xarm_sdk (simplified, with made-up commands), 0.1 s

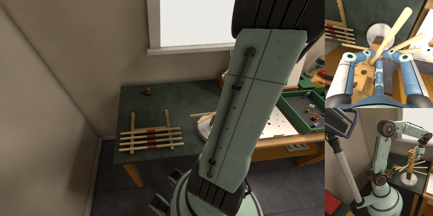R 63 -392 261, 5 18 -98, -92 -37 -12, 19, tips 0 -20 146, 14 9 145, -14 10 145. Base. Head -52 51. Camera 22 150 682, 39 -49 -78, -79 -62 0
arm.set_servo_cartesian([62.6, -391.7, 261.5, -173.2, 8.6, -67.1])
arm.set_gripper_position(116)
arm.move_thumb(0.0, -19.6, 145.9)
arm.move_index(13.6, 9.3, 145.2)
arm.move_middle(-13.9, 9.7, 145.0)
base.move(0.0, 0.0, 0.0)
head.move(-51.9, 51.1)

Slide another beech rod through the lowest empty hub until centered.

arm.set_servo_cartesian([62.5, -391.9, 261.2, -173.2, 8.6, -67.1])
arm.set_gripper_position(140)
arm.move_thumb(0.0, -19.9, 146.0)
arm.move_index(17.4, 10.0, 146.4)
arm.move_middle(-17.0, 9.9, 146.3)
